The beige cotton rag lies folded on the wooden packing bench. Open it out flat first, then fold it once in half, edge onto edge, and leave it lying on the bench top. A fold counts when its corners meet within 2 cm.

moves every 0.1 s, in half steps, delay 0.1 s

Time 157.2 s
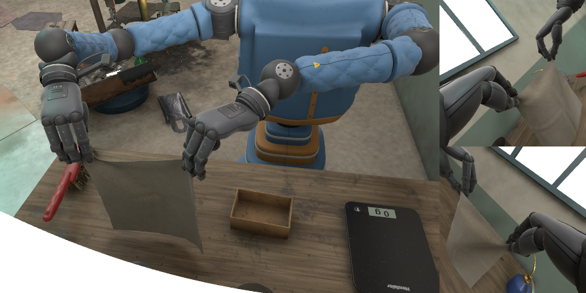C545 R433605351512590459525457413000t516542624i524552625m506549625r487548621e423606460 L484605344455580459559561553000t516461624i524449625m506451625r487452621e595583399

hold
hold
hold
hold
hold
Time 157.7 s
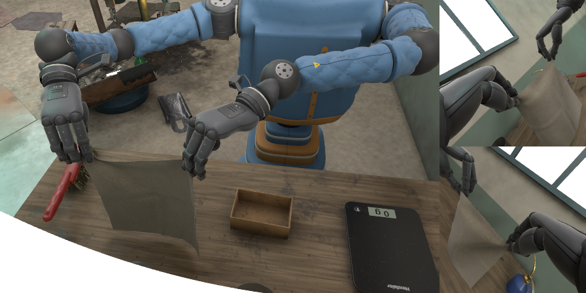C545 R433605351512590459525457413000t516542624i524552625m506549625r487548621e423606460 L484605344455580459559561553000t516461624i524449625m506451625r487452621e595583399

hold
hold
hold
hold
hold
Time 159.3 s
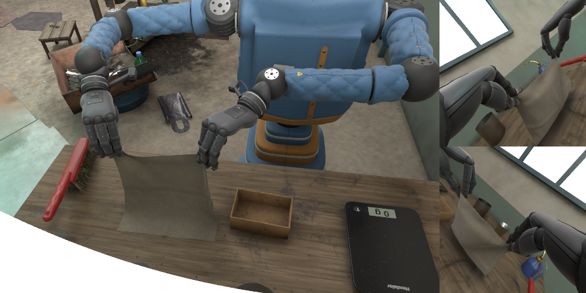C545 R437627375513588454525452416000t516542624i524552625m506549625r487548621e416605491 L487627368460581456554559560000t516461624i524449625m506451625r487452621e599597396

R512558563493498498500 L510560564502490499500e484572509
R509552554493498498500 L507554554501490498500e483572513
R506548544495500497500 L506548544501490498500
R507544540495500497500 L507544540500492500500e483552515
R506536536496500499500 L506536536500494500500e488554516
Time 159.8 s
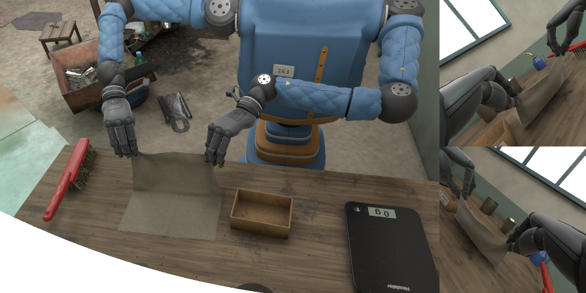C545 R439643390515584449524446419000t516542624i524552625m506549625r487548621e417595507 L490643382465582454549558565000t516461624i524449625m506451625r487452621e595615398

R505532532496500499500 L507532531500494500500e490546515
R504532530 L506530529500496500500e490542517
R506532529498498501500 L504532530501496498500e491548519
R508540537 L505538534e492554523
R508548543500500500500 L508546542500498500500e497568532
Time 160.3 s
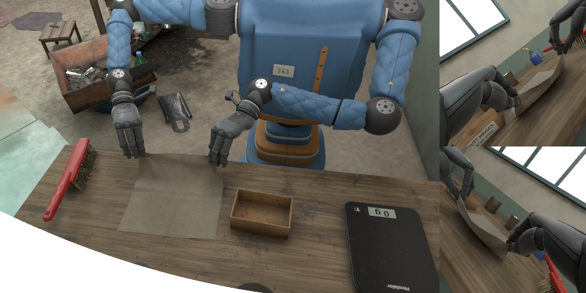C545 R440652398516582446524443421000t516542624i524552625m506549625r487548621e418602514 L491653391468582453546557568000t516461624i524449625m506451625r487452621e593628403

R509548545499500498500 L509546545e501574539
R509542545e520550540 L508540543e501566539
R508528535 L505528534e500546529
R505512517 L505512517e498522515
hold
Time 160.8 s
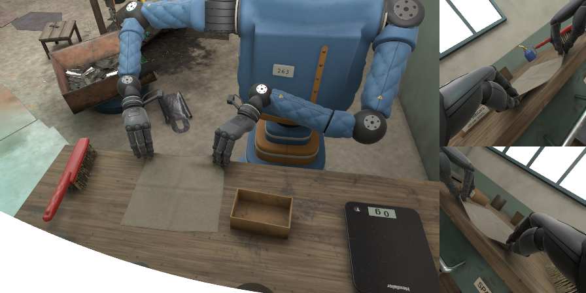C545 R442663408516582445523443421000t516542624i524552625m506549625r487548621e423613525 L492663401468582453546557568000t516461624i524449625m506451625r487452621e593645412

hold
R502496501
hold
hold
L500498500
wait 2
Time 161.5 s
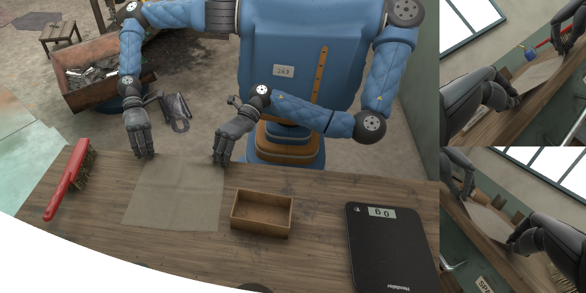C545 R442664408517582446523443421000t516542624i524552625m506549625r487548621e423613525 L492664401468582453546557568000t516461624i524449625m506451625r487452621e593646412

hold
R502496501498500501500t503520492i499488495m500494496r500501500 Lt503480492i499512495m500505497r500499500
Rt502509496i500496498m500501498r499506500 Lt502490496i500504498m500499498r499494501
R500494500499502502500t501495499i501509501m500510500r499510500 L504496505t501502499i501492501m500489500r499489501
Rt500489500i501512501m500512500r499513500 L505496509498498501500t501508500i501488500m500488500r499492500
R502496499500500500500t500488500i501511500m500511500r499508500e501512498 L505498511t501510500i501487500m500489500r499492500
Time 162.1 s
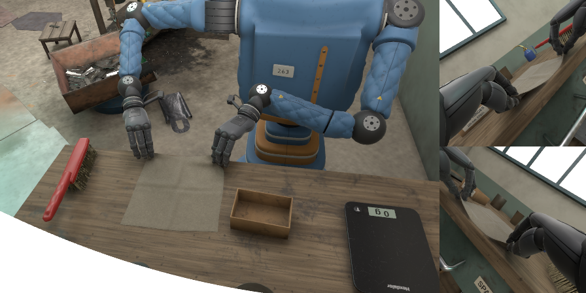C545 R441664408515582445523443421000t517541623i524556626m506555625r487555621e423614525 L492663401468582452546557568000t516460623i524445625m506445625r487445621e593646412

Ri500505499m500506500r500505500e501512498 L503496510i501494499m500494500r499494500
Rt500497500i500500499m500502500r500502500 L502496506t500503500i500499499m500498500
R502496501 Lr500498500
Rm500499500 Li500501500m500501500
hold
Rt500502500i500497500m500497500r500497500 Lt500498500i500502500m500503500r500503500
Rt500504500i499494500m500495500r500495500 Lt500496500i500505500m500505500r500505500
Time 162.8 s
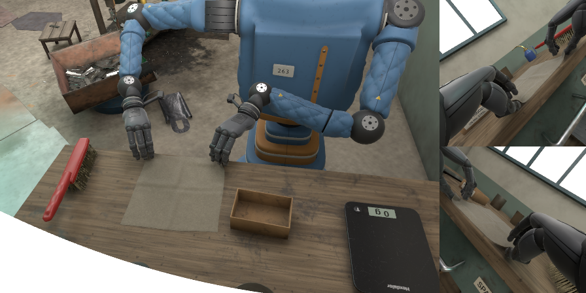C545 R441663408516582445523443421014t517532623i525562625m506562625r486562621e424615525 L493663403469582452545558568014t517468623i525438625m506438625r486438621e592646413

Rt500504500m500495500 Lm500505500r500505500
Rt500504500i499494500m500495500r500495500 Lt500496500i500505500m500505500r500506500
Rt500504500i499494500m500495500r500495500 Lt500496500i500505500m500505500r500506500
Rt500504500i499494500m500495500r500495500 Lt500496500i500505500m500505500r500506500
Rt500504500i499493499m500494500r500495500 Lt500496500i500505500m500506500r501506500
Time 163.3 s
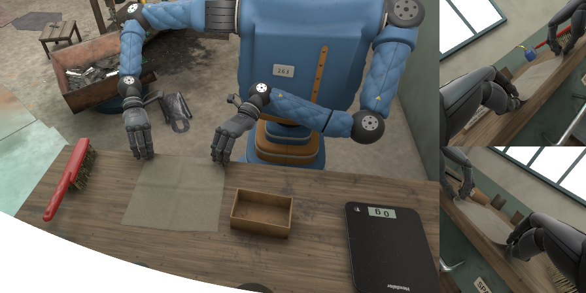C545 R441663408516582445523443421000t517537623i524554625m506554625r487554621e424615525 L493663403469582452545558568001t517463623i524445625m506446625r487446621e592646413

Rt500504500m500494500r500495500 Lt500496500i500505500m500506500r500505500
Rt500506500r500495500 Lt500495500i499506499
Rt501504499i500498499m500498499 Lt500494499
Rt502511497i499493498m500496498 Lm500503498
Rt503518493i499489495m500493496 Lt502486495i499509497m500506497
Rt503523491i499485494m500491496 Lt503479492i499513495m500508496
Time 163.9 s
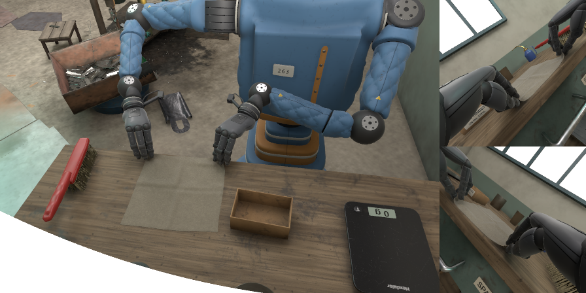C545 R441663408516582445523443421000t516538624i524551625m506551626r487547621e424615525 L493663403469582452545558568000t516462625i524449625m506450626r487452621e592646413

Rt503523491 Lt503477491i499514495
Lm500508496
Rm500492496
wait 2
R500484500504502501500 L502484499504500499500
R499472498509502504500 L503472497508500498500
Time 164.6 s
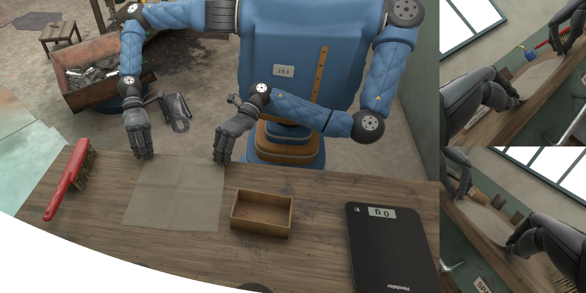C545 R441663408516582445523443421000t516539624i524549624m506549626r487547621e424615525 L493663403469582452545558568000t516461624i524449625m506451626r487452621e592646413

R503468495511500503500 L503468495507500496500
R502472491509502504500 L500474492505500496500
R501476489507502502500 L499478490505500496500
R503478489507502502500 L501480489505500496500
R501480489507502502500 L501480489503500497500e496480487
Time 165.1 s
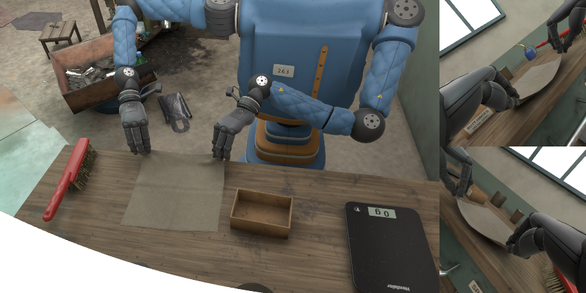C545 R441657406513587452523450416000t516539624i524549624m506549626r487547621e420600520 L493657400471586457547552572000t516461624i524449625m506451626r487452621e591643412

R501480489507502502500 L501482489503500497500e496474485
R501480487507502502500 L499482490506500498500e496474487
R501480489507502502500e498466471 L499480490506500498500e497476488
R501480487507500502500e499470473 L501480489503500497500e497476488
R500478484507502502500e499464467 L503480487503500497500e499474488
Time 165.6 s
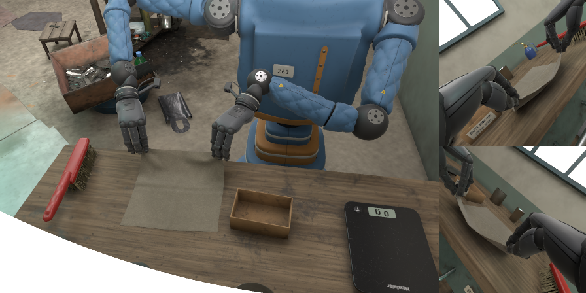C545 R441653403511590458522456413000t516539624i524549624m506549626r487547621e419588513 L492653397474588461548547574000t516461624i524449625m506451626r487452621e590637408

R503482481509502502500e501460458 L501482481505500496500e500470485
R502482477509502502500e502462456 L499484475507500496500e500466484
R501484475509502502500e504468455 L499484475507500496500e500464485
R501482475509502502500e505474457 L499482475505500496500e500464485
R501482475509502502500e504480462 L500482477506500498500e501464487
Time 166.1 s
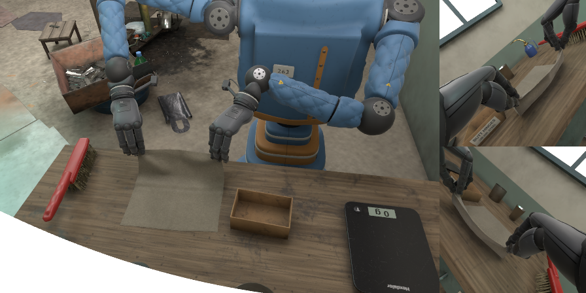C545 R440649397509593465522464409000t516539624i524549624m506549626r487547621e420577502 L492649391477591466550541576000t516461624i524449625m506451626r487452621e590629404

R499482467509502504500e503482453 L500484469507500496500e501460487
R497484453514502504500e507480436 L497484453509500493500e500446485
R496486443518502503500e511482422 L496486441510500493500e500438485
R497492432520504505500e514488411 L496494433512498492500e495436489
R498500426521504507500e519496399 L496502426514498492500e489448497
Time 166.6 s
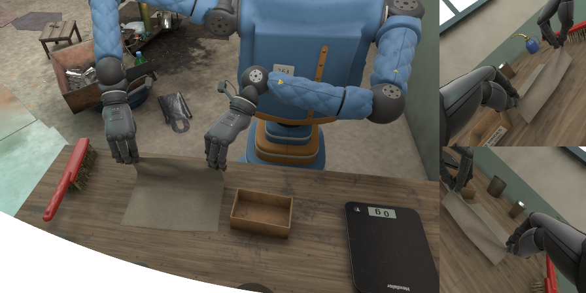C545 R439646385506597478521477405000t516539624i524549624m506549626r487547621e422570487 L490646380482595473552532579000t516461624i524449625m506451626r487452621e590615400

R497512422521504507500e524508393 L495512423516500491500e481476505
R497526422520504505500 L493526425514500492500e470500513
R498542428518504503500 L493542431511500495500e466514518
R500554442511502503500 L497554445507500496500
R499554461 L500556463
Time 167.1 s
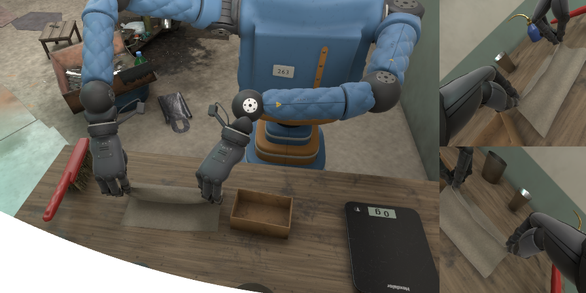C545 R437652364501600498517498402000t515540624i524549624m506549626r487547621e429572460 L488652360490599486553517583000t516461624i524449625m506451626r487452621e584609402

R498546480 L501550483
R500530494 L501532496
R502512501 L504512499
hold
hold
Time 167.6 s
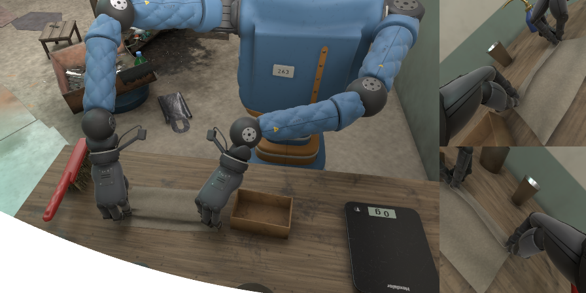C545 R436663358500600500517500402000t515540624i524549624m506549626r487547621e431580451 L488663354491599487553515583000t516461624i524449625m506451626r487452621e581615405

hold
hold
R502496501
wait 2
L504496505
hold
R502496499t503514494i500494497m500498497r500505500 L502496501t503486494i499507497m500502497r500496500
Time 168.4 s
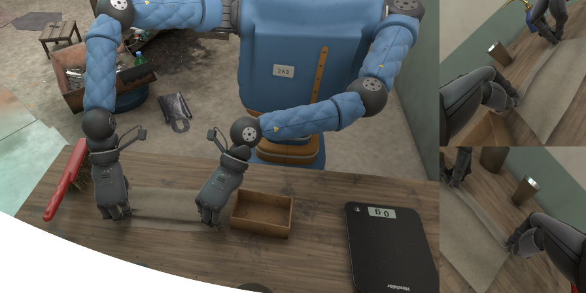C545 R436663358500600500517500402000t515540624i524549624m506549626r487547621e431580451 L488663354491599487553516583000t516461624i524449625m506451626r487452621e581615405

R503496495t502499498i501510501m500511500r499510500 Lt502501498i501491501m500489500r499486501
R503496495t502486500i502518501m500516500r498520501 L500496500t501514500i502483500m500484500r498480500
R503496495t502484500i502520501m500520500r499515500 L499496498t501517500i502482499m500481499r498482501
R503494497t501484500i502518499m500512499r499508499 L499494498t500515501i501486499r499490499
R503492497t500493500i501507499r499506499 L499492498t500507500i501494499m500494499
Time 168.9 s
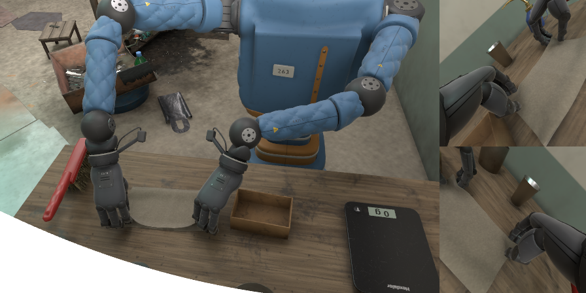C545 R436663356500600500517500402023t517527624i525566625m506567625r486565621e431581450 L487663353491599487553515583023t517473623i525433625m506433625r486432622e580615405

R503488497t500498500 L499488498t500502500i500499500m500499500
R503482497i500499500 L501482498
R504466499i500499500 L501464498
R502448501 L502446501
R498430509 L510426512
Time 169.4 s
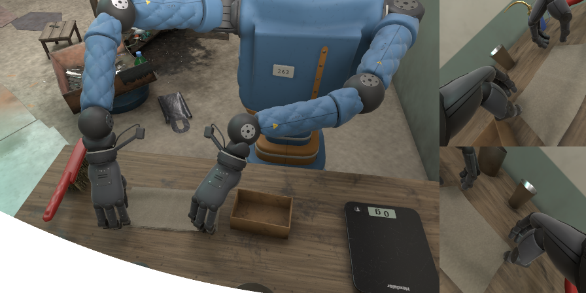C545 R436658355500600500517500402030t517523623i526570624m506570624r485570621e432579450 L486658352491599487553515583030t517477623i526430624m506430624r485431621e579613405

R493418519 L517412522e524448483
R483418536 L528414540e539436476
R473426551 L539424558e549448476
R468432557 L543430563e548458480
R470438554 L540434559e544446488
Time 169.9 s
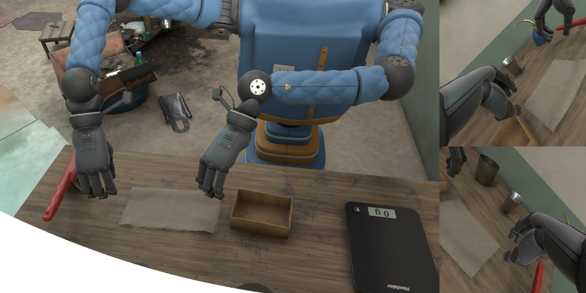C545 R431638364500600499517499402030t517523623i526570624m506570624r485570621e428571461 L493637362491599487553516583030t517477623i526431624m506430624r485430621e588599400

R475448544 L533446549e529450494
R483462534 L525458537e518472497
R491478519 L514478521e510488499
L506490507
L503496503
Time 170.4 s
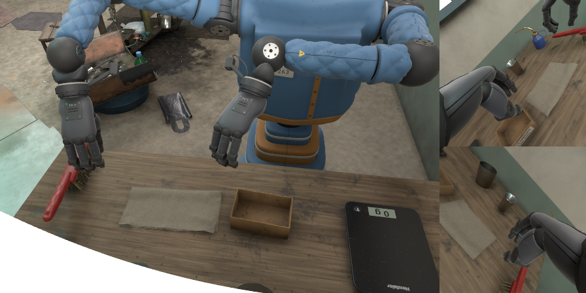C545 R426628372500600499517499402030t517523623i526570624m506570624r485570621e425570473 L499626371491599487553516583030t517477623i526431624m506430624r485430621e596589398

hold
hold
hold
hold
hold
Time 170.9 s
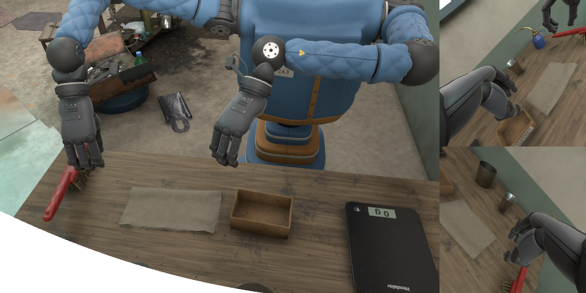C545 R426628372500600500517500402030t517523623i526570624m506570624r485570621e425570473 L499626371491599487553515583030t517477623i526431624m506430624r485430621e596588398

hold
hold
hold
hold
hold
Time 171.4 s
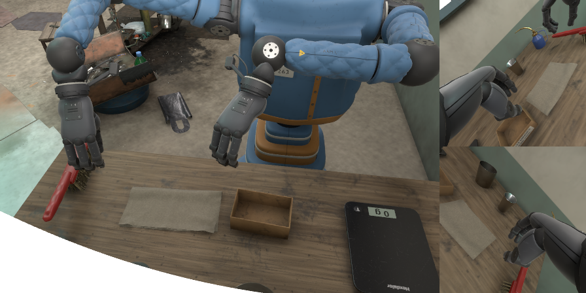C545 R426628372500600500517500402030t517523623i526570624m506570624r485570621e425570473 L499626371491599487553515583030t517477623i526431624m506430624r485430621e596588398

done
